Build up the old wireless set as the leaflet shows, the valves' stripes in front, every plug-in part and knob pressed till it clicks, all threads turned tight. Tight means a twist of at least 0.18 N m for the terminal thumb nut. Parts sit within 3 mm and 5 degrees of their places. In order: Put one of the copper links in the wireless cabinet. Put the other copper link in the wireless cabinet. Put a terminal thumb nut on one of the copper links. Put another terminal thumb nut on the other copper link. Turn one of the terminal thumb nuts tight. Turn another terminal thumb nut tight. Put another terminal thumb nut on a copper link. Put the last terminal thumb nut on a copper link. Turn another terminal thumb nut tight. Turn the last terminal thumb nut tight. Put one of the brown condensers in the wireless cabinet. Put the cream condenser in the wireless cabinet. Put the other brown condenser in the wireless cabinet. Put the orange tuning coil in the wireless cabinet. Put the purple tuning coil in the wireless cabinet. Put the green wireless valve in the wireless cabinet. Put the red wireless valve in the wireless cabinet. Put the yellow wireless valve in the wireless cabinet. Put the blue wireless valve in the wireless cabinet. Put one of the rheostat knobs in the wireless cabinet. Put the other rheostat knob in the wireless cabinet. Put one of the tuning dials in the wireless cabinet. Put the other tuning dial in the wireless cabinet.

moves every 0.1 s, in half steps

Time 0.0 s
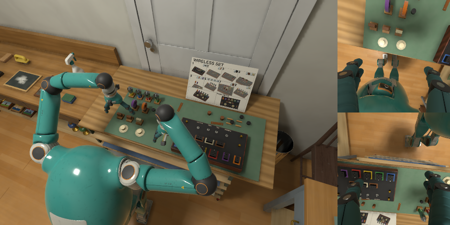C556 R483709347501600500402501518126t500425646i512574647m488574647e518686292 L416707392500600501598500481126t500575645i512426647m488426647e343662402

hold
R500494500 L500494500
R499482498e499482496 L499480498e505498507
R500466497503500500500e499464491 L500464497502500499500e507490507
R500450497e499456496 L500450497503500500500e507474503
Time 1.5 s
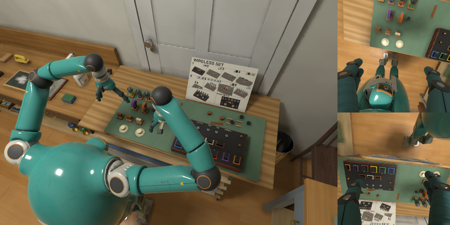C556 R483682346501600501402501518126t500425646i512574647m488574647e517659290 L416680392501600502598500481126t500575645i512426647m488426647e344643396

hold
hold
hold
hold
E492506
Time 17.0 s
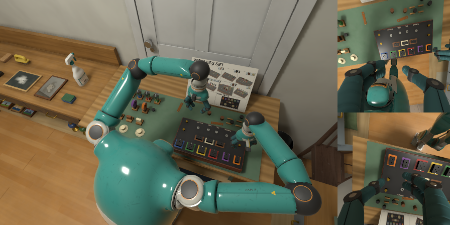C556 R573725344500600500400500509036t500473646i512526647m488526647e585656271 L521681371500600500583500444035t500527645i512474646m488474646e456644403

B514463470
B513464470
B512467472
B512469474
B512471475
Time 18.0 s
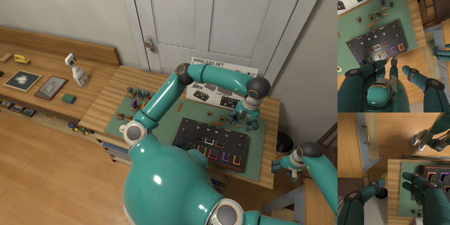C556 R610725311500600500404500527036t500473646i512526647m488526647e609656237 L564681348500600500571500430035t500527645i512474646m488474646e506644391

B505487490
B504490492
B503494494
hold
hold
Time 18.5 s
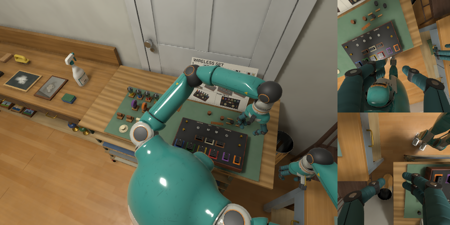C556 R615725306500600500404500530036t500473646i512526647m488526647e612656232 L570681344500600500569500428035t500527645i512474646m488474646e513644389

hold
hold
hold
hold
hold
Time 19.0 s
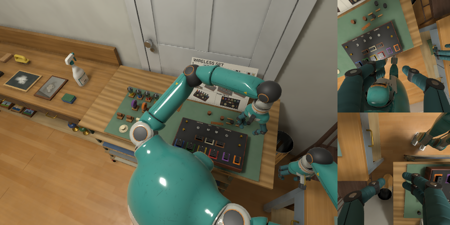C556 R615725306500600500404500530036t500473646i512526647m488526647e612656232 L569681344500600500569500428035t500527645i512474646m488474646e513644389

L498500528500498500500e480488512
L495502557500496500500e461476523
L494504581500496500500e455482532
L495512595500494500500e458502540
L495518601500492500500e460516545
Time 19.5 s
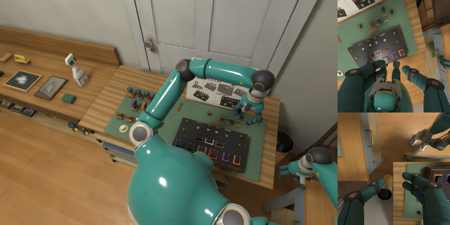C556 R615725306500600500404500530036t500473646i512526647m488526647e612656232 L569683360500600501572500430035t500527645i512474646m488474646e505641396

L495526603500494500500e464522543
L493536605500494500500
L493542599500492500500
L495552595500492500500
L494562589500494500500
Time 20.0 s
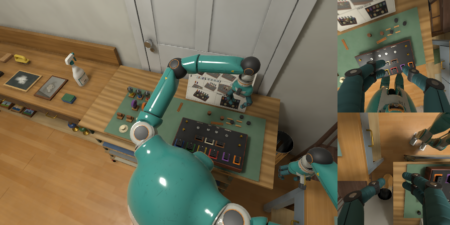C556 R615725306500600500404500530036t500473646i512526647m488526647e612656232 L567693387500600500576500435035t500527645i512474646m488474646e496649407

L496572579500494500500
L496578574501492499500
L495586565503492500500
L497592558501492501500
L498598548500492500500
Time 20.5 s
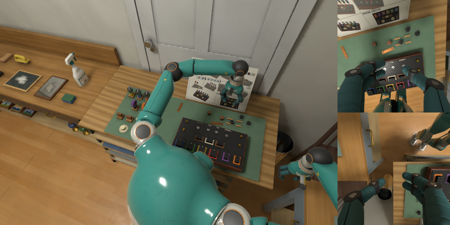C556 R615725306500600500404500530036t500473646i512526647m488526647e612656232 L566715406500600500580500440035t500527645i512474646m488474646e492662414

L498600540500494500500
L498604531501494499500
L499608527501492499500
L500604520500492500500
L500604514500494500500
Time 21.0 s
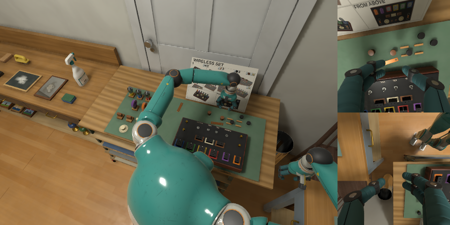C556 R615725306500600500404500530036t500473646i512526647m488526647e612656232 L566743415500600500584500446035t500527645i512474646m488474646e491676417

L500596508501494499500
L500586506501494499500
L500570503
L499550501500498500500
L500528500
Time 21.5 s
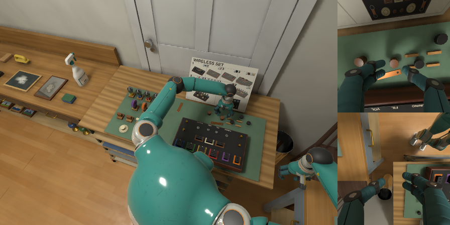C556 R615725306500600500404500530036t500473646i512526647m488526647e612656232 L566763416500600500586500449035t500527645i512474646m488474646e493687416

hold
hold
hold
L499512499
L499524499
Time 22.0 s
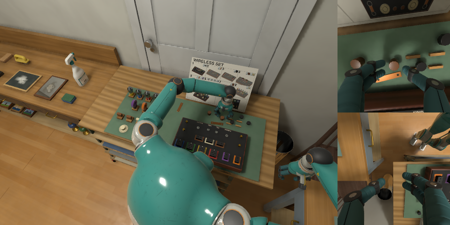C556 R615725306500600500404500530036t500473646i512526647m488526647e612656232 L565767416500600500586500449035t500527645i512474646m488474646e493688416

L499528499
L500520500
L501510501
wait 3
Lt500496500i500504500m500504500
hold
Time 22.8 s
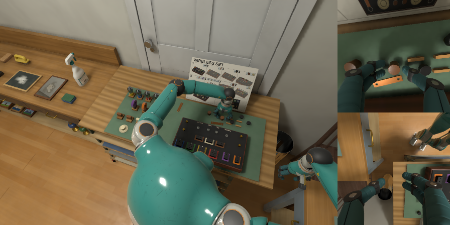C556 R615725306500600500404500530036t500473646i512526647m488526647e612656232 L566771416500600500586500449034t500526645i512475646m488475646e493691416

Lt500496500i500504500m500504500
Lt500496500i500504500m500504500
Lt500496500i500504500m500504500
Lt500496500i500504500m500504500
Lt500496500i500504500m500504500
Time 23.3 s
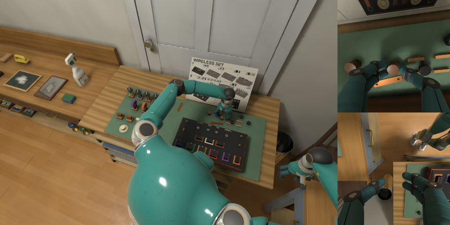C556 R615725306500600500404500530036t500473646i512526647m488526647e612656232 L566771416500600500586500449022t500520645i512481646m488481646e493691416

Lt500496500i500504500m500504500
Lt500501500i500505500m500499500
Lt500497499i500503499m500503499
Lt500491497i500506498m500506498
Lt500488495i500506497m500508497
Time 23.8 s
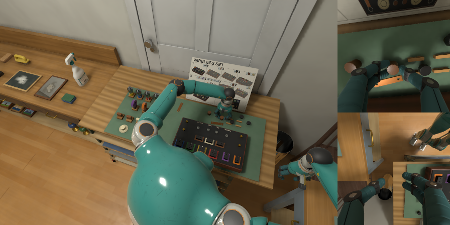C556 R615725306500600500404500530036t500473646i512526647m488526647e612656232 L565771416500600500586500449018t500518645i512484647m488483646e493691416

L499492499t500491497i500505498m500506498
L493474499t500491497i500507498m500507498
L477464503
L453466508
L428476511
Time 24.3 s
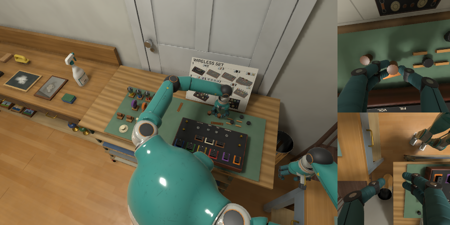C556 R615725306500600500404500530036t500473646i512526647m488526647e612656232 L560764417500600500586500449017t500517645i512483647m488483646e487687418

L408484514t500491497i500508497m500508498
L401494516t500490496
L398500516t500489496i500509497m500509497
L405510514t500488496i500509497m500510497
L421522513
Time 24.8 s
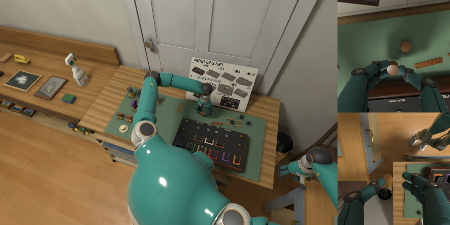C556 R615725306500600500404500530036t500473646i512526647m488526647e612656232 L535763421501600500586500449017t500517645i512484646m488483647e463682424

L446534509
L475540506
L496534501
L500518500501498501500
hold
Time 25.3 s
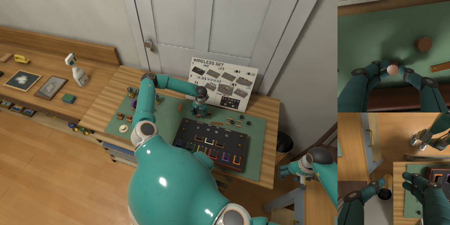C556 R615725306500600500404500530036t500473646i512526647m488526647e612656232 L528771422500600500586500450016t500517645i512484646m488484647e458685424

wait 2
L500502500t500494498i500505499m500505499
Lt500499500i500501500m500501500
Lt500502500i500498500m500498500
L500498500t500503500i500497500m500497500
L500486500t500504500i500496500m500496500
L500472500t500506500i500494500m500494500
L500464500
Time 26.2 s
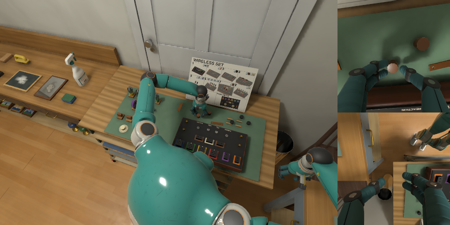C556 R615725307500600500404500530036t500473646i512526647m488526647e612656232 L528768422500600500586500450026t500522646i512479647m488479647e457683424

L501464499499500499500t500503500e496476499
L501478499
L500492500
L497502500499500501500
L500500500
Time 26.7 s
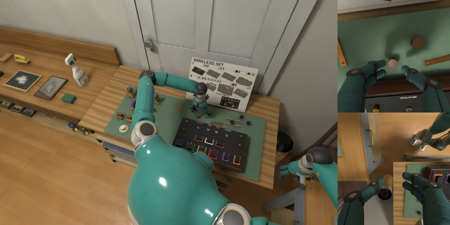C556 R615725306500600500404500530036t500473646i512526647m488526647e612656232 L528763422500600500586500450032t500525646i512476647m488476647e456680424

hold
Lt500507502i500493502m500493502
Lt500520504i500477504m500477504
Lt500539502i500463502m500465502
Lt500544498i500462499m500458498
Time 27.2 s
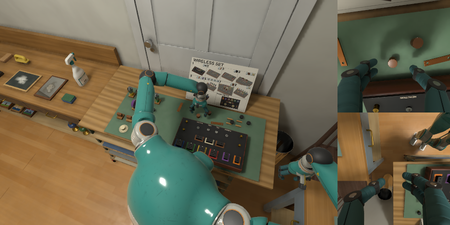C556 R615725306500600500404500530036t500473646i512526647m488526647e612656232 L528763422500600500586500450085t500552650i512449651m488450651e456680424

Lt500531496i500472496
Li500483496m500483496
hold
Lt500502499
L499500501t500497500i500504500m500503500
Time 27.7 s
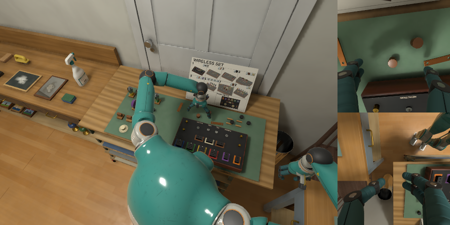C556 R615725306500600500404500530036t500473646i512526647m488526647e612656232 L528763422500600500586500450126t500575646i512427647m488427647e456680424

L493500504t500488500i500512500m500512500
L489500509i500512500m500512500
L485500510500498500500t500490499i500511499m500510499
L483500512t500493499i500511499m500510499
L482500513500498500500t500494500i500512500m500511500
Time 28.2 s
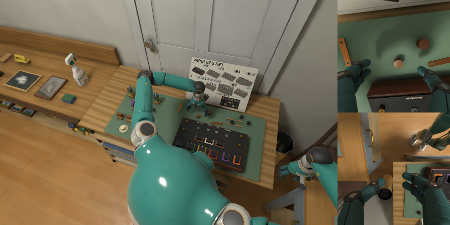C556 R615725306500600500404500530036t500473646i512526647m488526647e612656232 L525763424500600500587500450101t500560646i512443646m488442647e453680424

L480500514500498500500t500494500i500513500m500512500
L479500516500498500500t500494500i500513495m500513497
L478500517500496500500t500492500i500512491m500512493
L476502519t500492500i500513485m500513487
L475502517500498500500t500491498i500511488m500512487
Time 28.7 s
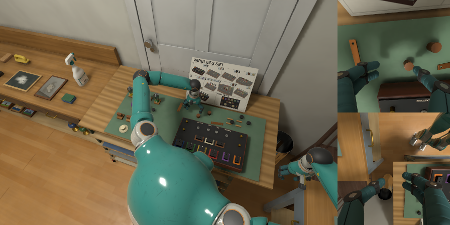C556 R615725306500600500404500530036t500473646i512526647m488526647e612656232 L518763429500600499588500453067t500549646i512466635m488464637e448679423

L473502519500498500500t500491494i500511493m500511491
L472500520500496500500t500490491i500510498m500510496
L472502520500496500500t500489488i500505500m500509499
L471502519500496500500t500488489i500505500m500506500
L471502519t500491493i500503500m500504500
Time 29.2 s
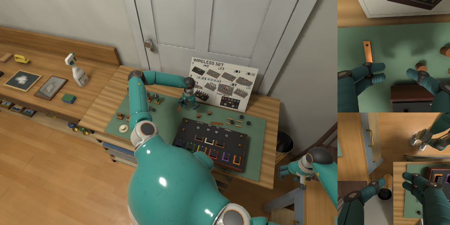C556 R615725306500600500404500530036t500473646i512526647m488526647e612656232 L511763434500600499590500455040t500533633i512476631m488477631e442678422

L472502520500498500500t500493497
L475504520501496501500t500495499
L473504519501496501500t500495500
L475504517500496500500t500495499i500501499m500501499
L475504517t500494499i500503499m500503499
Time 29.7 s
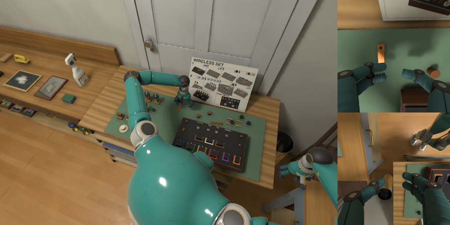C556 R615725306500600500404500530036t500473646i512526647m488526647e612656232 L504764439500600500591500458028t500524630i512479631m488479631e437677421

L479506516500498500500t500500499i500501500m500501500
L480506514t500499499i500502499m500502499
L482508513500498500500t500501501i500499501m500499501
L482508513m500499500
L485510510500498500500t500500501
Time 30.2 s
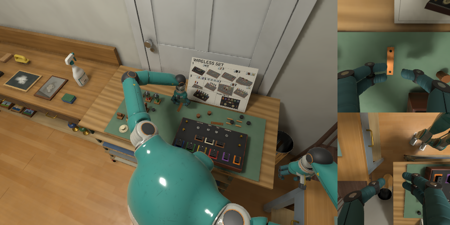C556 R615725306500600500404500530036t500473646i512526647m488526647e612656232 L498766443500600500592500460026t500522629i512480631m488480631e434677420

L489510509500498500500i500499500m500499500
L492512506500498500500
L494514503
L497514503
L499512501
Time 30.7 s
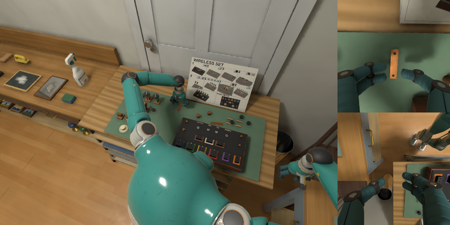C556 R615725306500600500404500530036t500473646i512526647m488526647e612656232 L497770444500600500592500461026t500522630i512479631m488479631e433678420

L500506500
hold
hold
L501508499
L501520499
L501528499
